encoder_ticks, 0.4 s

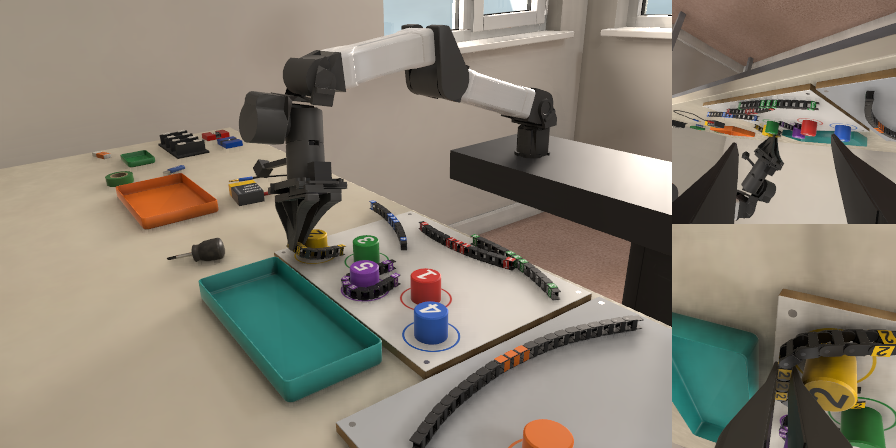R joints 3 71 24 70 70 -87, 638 -251 29, 22 35 -91, -97 0 -23, 10. L joints 22 -40 158 11 69 2, 265 148 107, 53 -61 -59, 60 76 -25, 75. Camera 982 477 392, -46 -80 -39, -85 52 -6
2085,2855,2326,2843,2847,1063,10,2301,1595,3846,2174,2829,2065,75

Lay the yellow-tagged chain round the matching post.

2086,2856,2326,2828,2853,1063,25,2301,1595,3846,2174,2829,2065,75
